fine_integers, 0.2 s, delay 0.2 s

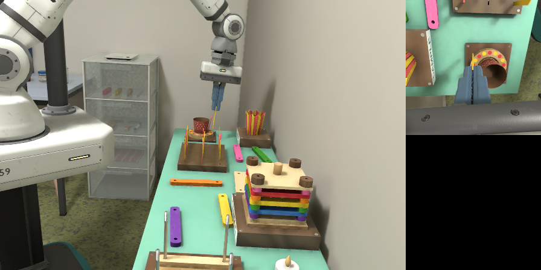R 154 524 793, -3 -8 -100, -53 -84 9, 0. Camera 932 -148 1040, -74 60 -31, 61 79 5
15401,52440,79288,29328,-8487,-155,45

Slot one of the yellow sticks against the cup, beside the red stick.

11817,54292,77517,29255,-7538,-459,43
